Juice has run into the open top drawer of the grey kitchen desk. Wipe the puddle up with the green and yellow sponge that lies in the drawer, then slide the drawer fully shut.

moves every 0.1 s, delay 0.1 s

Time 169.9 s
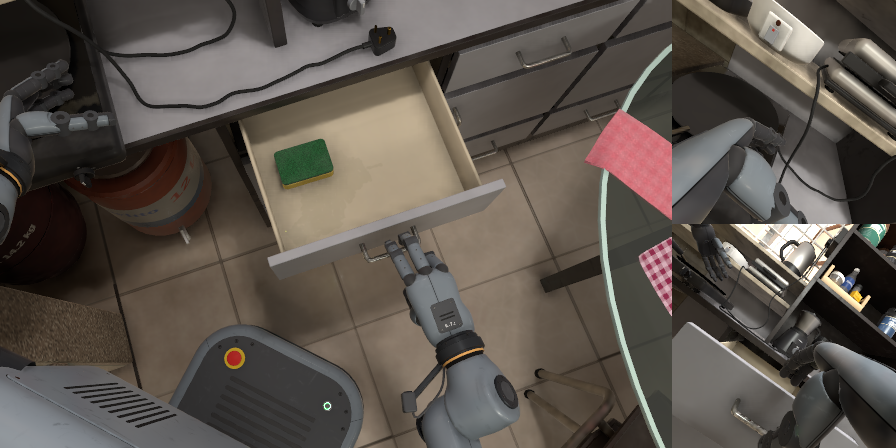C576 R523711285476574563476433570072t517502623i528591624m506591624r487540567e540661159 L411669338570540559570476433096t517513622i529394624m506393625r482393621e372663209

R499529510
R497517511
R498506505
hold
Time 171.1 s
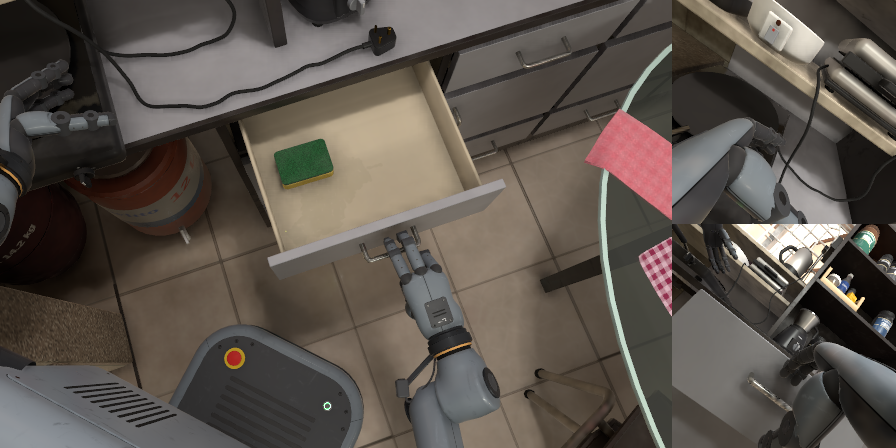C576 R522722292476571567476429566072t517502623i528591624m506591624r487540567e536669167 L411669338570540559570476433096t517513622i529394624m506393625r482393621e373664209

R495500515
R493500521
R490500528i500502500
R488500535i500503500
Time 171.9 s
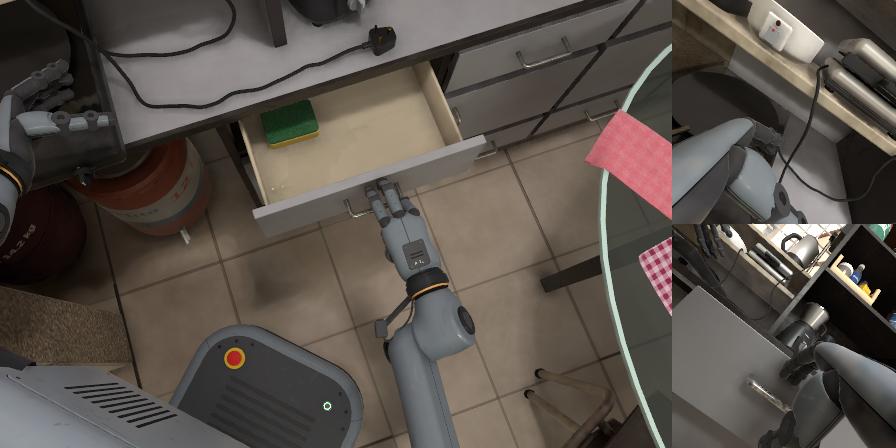C576 R513722317476570567476429566071t517502623i527589625m506591624r487540567e534678190 L411669338570540559570476433096t517513622i529394624m506393625r482393621e373663209

R485499543
R485499544
R486499542i500505499
R488499533
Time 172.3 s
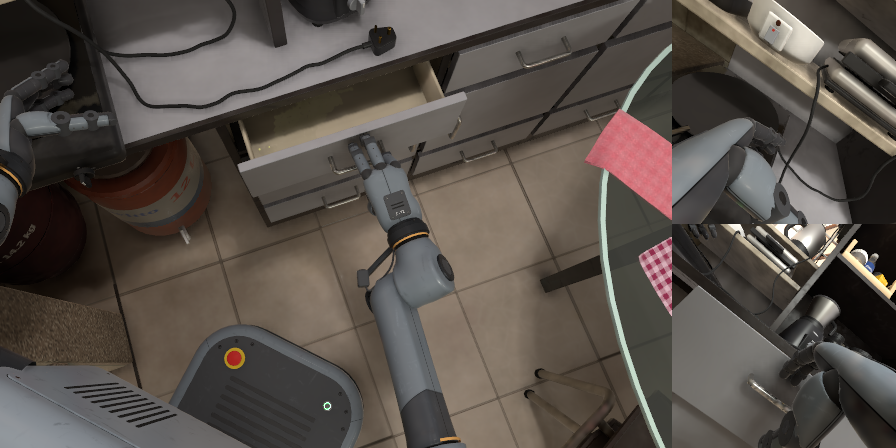C576 R506722336476570567476429566071t517502623i527589625m506591624r487540567e530680208 L411669338570540559570476433096t517513622i529394624m506393625r482393621e373664209

R491500524i501506499
R494500516
R496499512
R497499509i500504500
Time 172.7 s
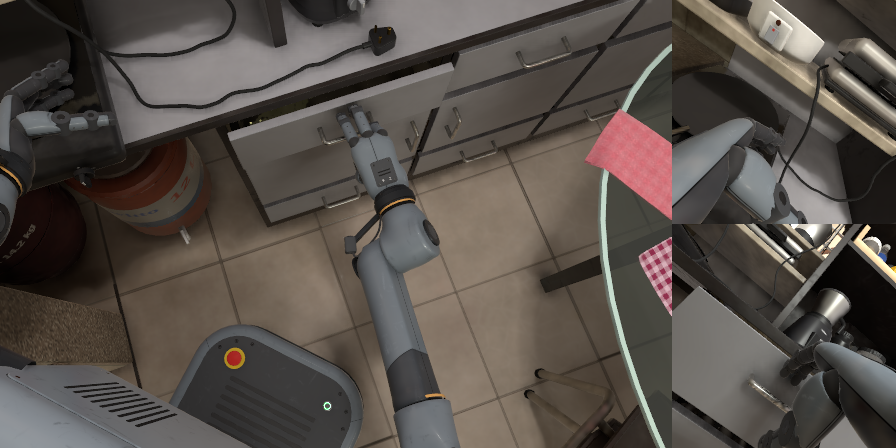C576 R502722346476571567476429566072t517502623i528591624m506591624r487540567e527680216 L411669338570540559570476433096t517513622i529394624m506393625r482393621e373664209

R498500507
R499500505
R499500503
hold
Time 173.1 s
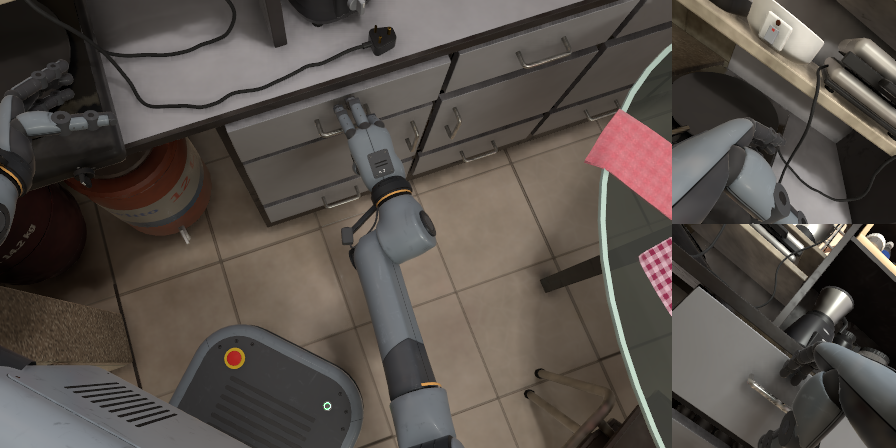C576 R502722349476570567476429566072t517502623i528591625m506591624r487540567e527679218 L411669338570540559570476433096t517513622i529394624m506393625r482393621e373664209

hold
hold
hold
hold
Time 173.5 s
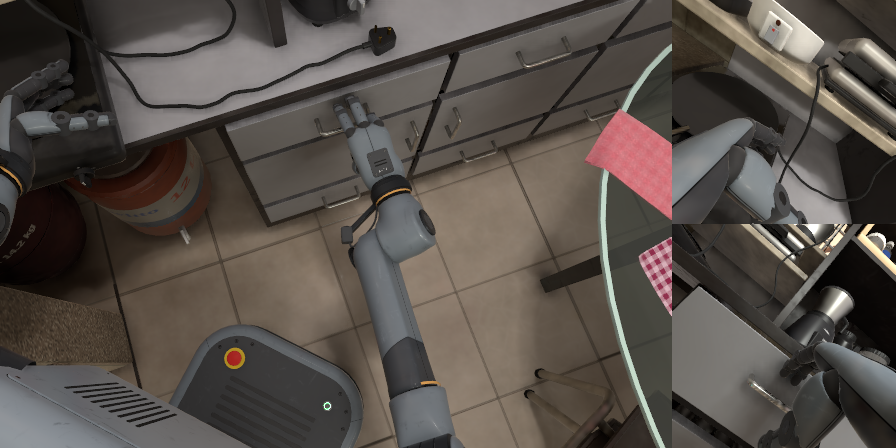C576 R502722349476570567476429566072t517502623i528591625m506591624r487540567e526679218 L411669338570540559570476433096t517513622i529394624m506393625r482393621e373664209

hold
hold
R500500501
R500500502
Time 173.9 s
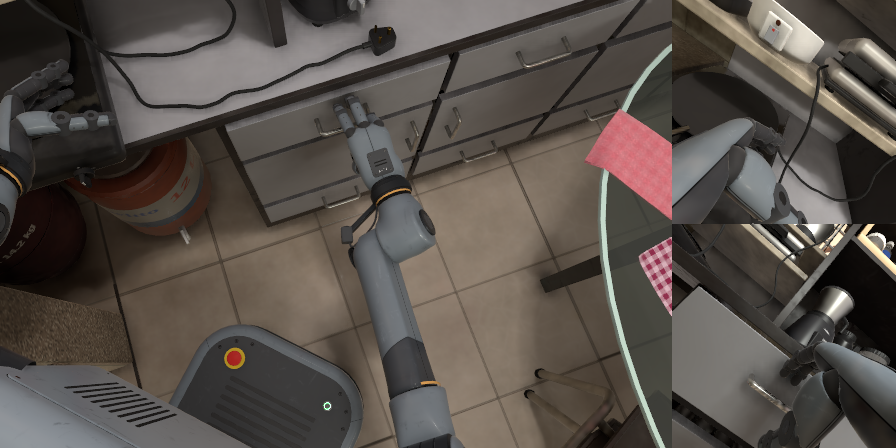C576 R502722349476570567476429566072t517502623i528591625m506591624r487540567e526679219 L411669338570540559570476433096t517513622i529394624m506393625r482393621e373664209

R499500503
hold
R500500502i500503500
R499500502
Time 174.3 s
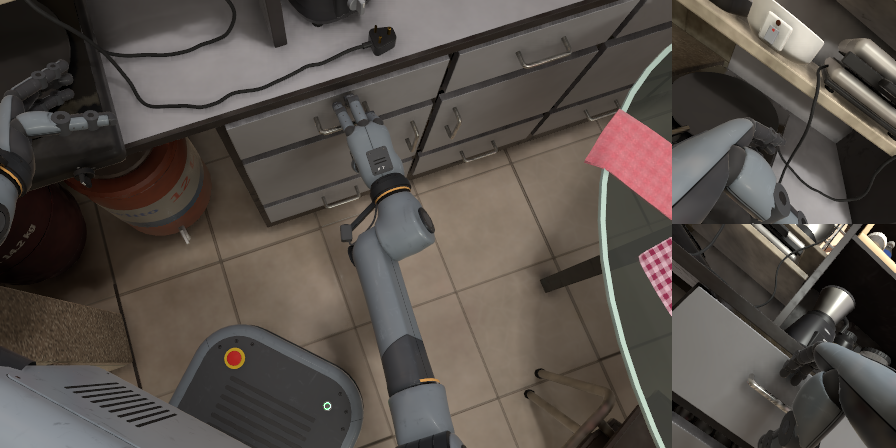C576 R501722350476570567476429566072t517502623i528591625m506591624r487540567e526679219 L411669338570540559570476433096t517513622i529394624m506393625r482393621e373664209

R499500502
R499500502
R499500502
R499500503
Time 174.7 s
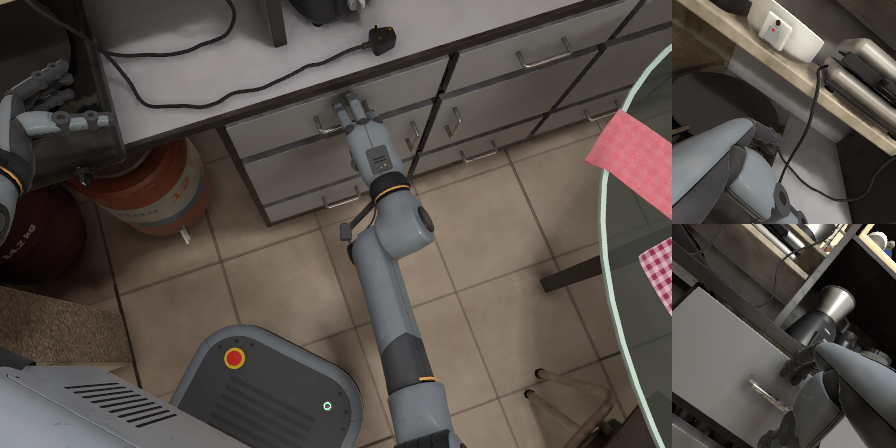C576 R501722350476570567476429566072t517502623i528590625m506591624r487540567e526679220 L411669338570540559570476433096t517513622i529394624m506393625r482393621e373663209

hold
R500500500500500500500
R500501500i501506499
hold
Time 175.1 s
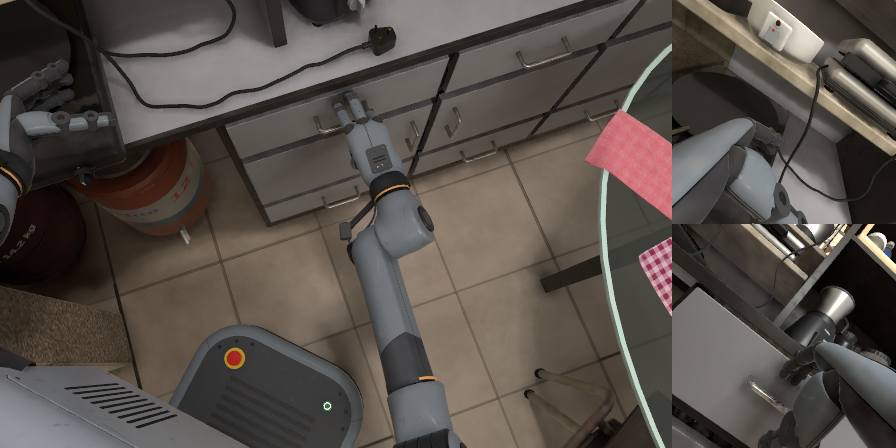C576 R501721350476570567476428566072t517502623i527590625m506591624r487540567e526679220 L411669338570540559570476433096t517513622i529394624m506393625r482393621e373663209

hold
R500500501
hold
hold
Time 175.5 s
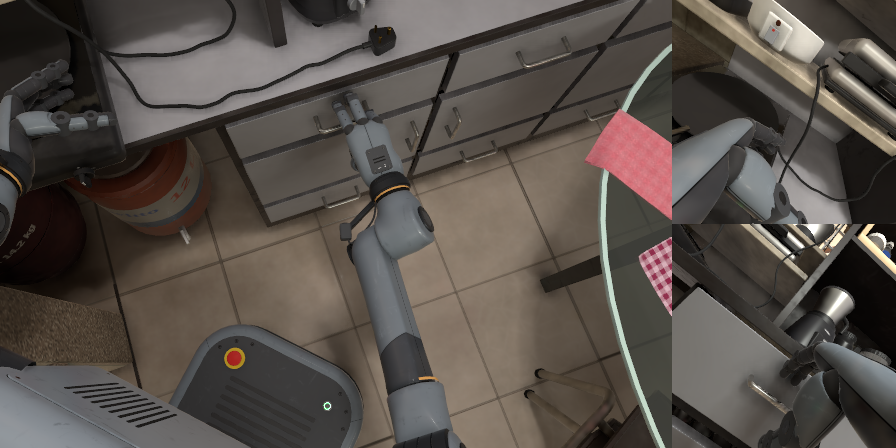C576 R501721350476570567476429566072t517502623i528590625m506591624r487540567e526679220 L411669338570540559570476433096t517513622i529394624m506393625r482393621e373663209

R503497494i501506499
R506492483
R509488473i500500499
R511485469i500496500
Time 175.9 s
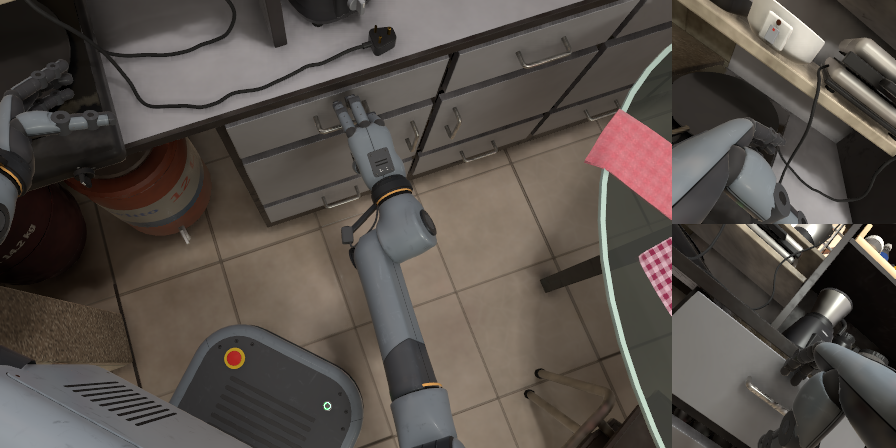C576 R503719346476570567476429566075t517502623i528596624m506591624r487540567e530680212 L411669338570540559570476433096t517513622i529394624m506393625r482393621e373664209

R510485470i500496501
R509487472i500497501
R508488476
R507490479
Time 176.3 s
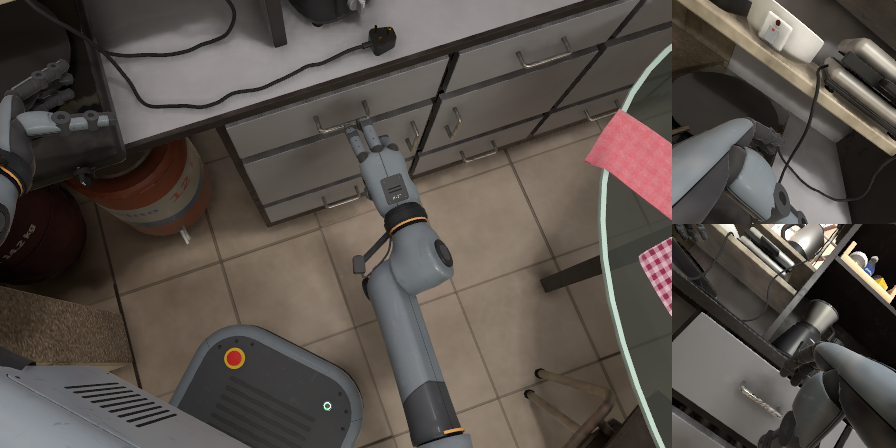C576 R507713333476570567476429566072t517502623i528591625m506591624r487540567e536678199 L411669338570540559570476433096t517513622i529394624m506393625r482393621e373664209

R505493486
hold
hold
hold
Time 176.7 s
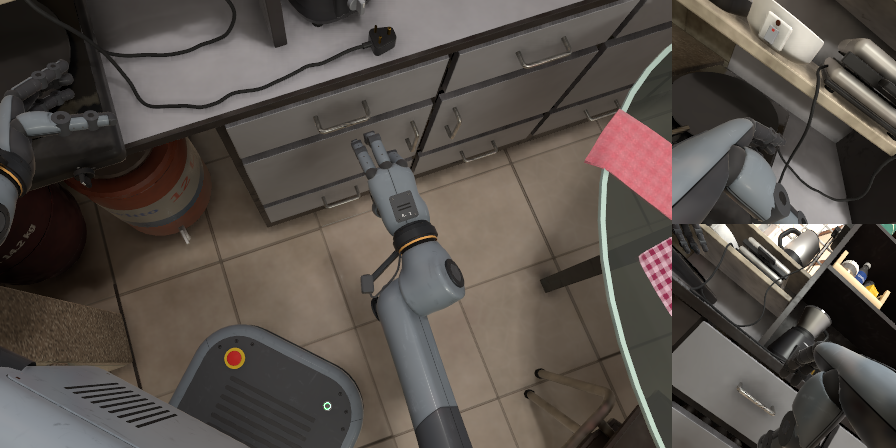C576 R509710328476570567476429566072t517502623i528591625m506591624r487540567e538677196 L411669338570540559570476433096t517513622i529394624m506393625r482393621e373663209

hold
hold
hold
hold
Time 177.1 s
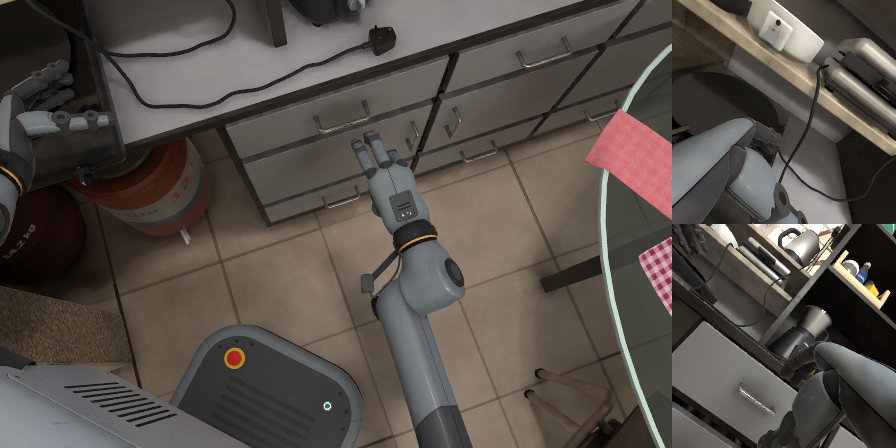C576 R509710328476570567476429566072t517502623i528591625m506591624r487540567e538677196 L411669338570540559570476433096t517513622i529394624m506393625r482393621e373664209

hold
hold
hold
hold
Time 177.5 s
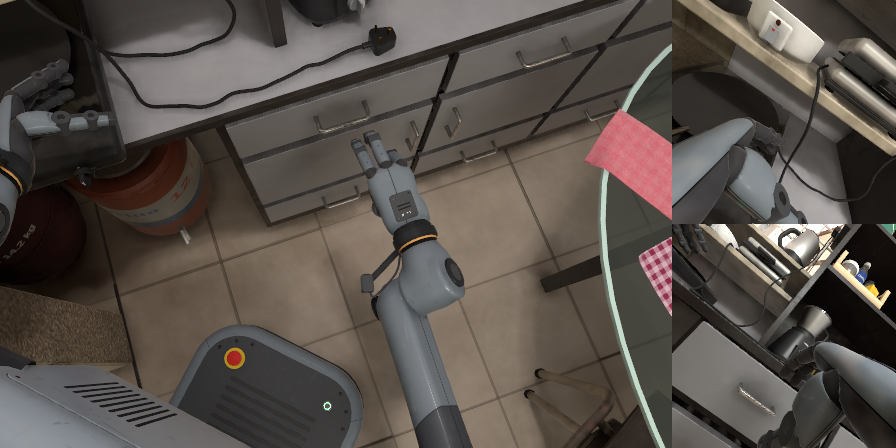C576 R509710328476570567476429566072t517502623i528591625m506591624r487540567e538677196 L411669338570540559570476433096t517513622i529394624m506393625r482393621e373664209

hold
hold
hold
hold
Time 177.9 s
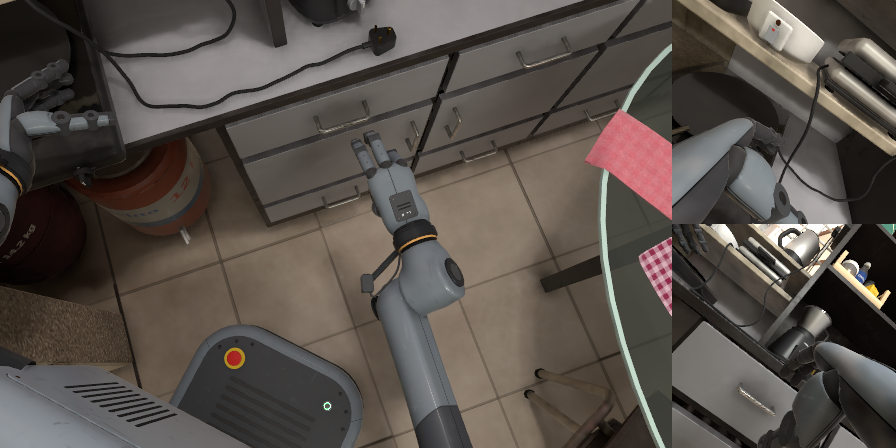C576 R509710328476570567476429566072t517502623i528591625m506591624r487540567e538677196 L411669338570540559570476433096t517513622i529394624m506393625r482393621e373664209

hold
hold
hold
hold
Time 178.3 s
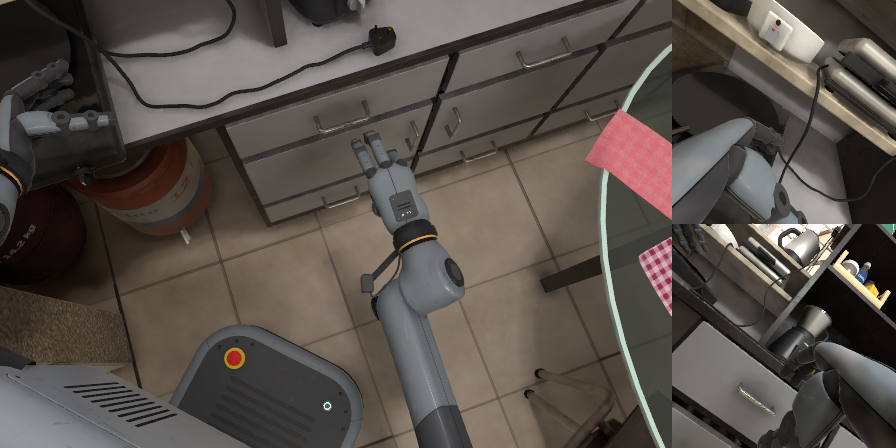C576 R509710328476570567476429566072t517502623i528591625m506591624r487540567e538677196 L411669338570540559570476433096t517513622i529394624m506393625r482393621e373664209

done
